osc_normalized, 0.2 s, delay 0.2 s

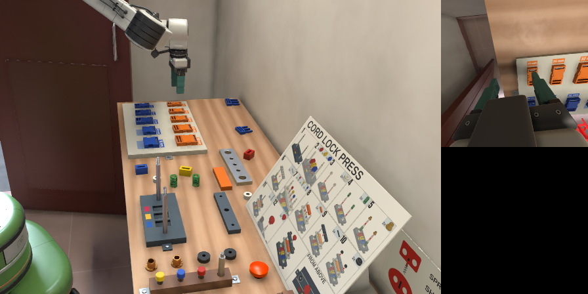R 751 -101 75, -1 0 -100, -39 -92 0, 72. Base. Camera -237 -1383 681, 61 63 -47, 74 -67 6

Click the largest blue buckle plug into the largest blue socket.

[0.295, -0.188, -0.018, 0.000, -0.002, -0.083, -0.52, 0.000, 0.000, 0.000]
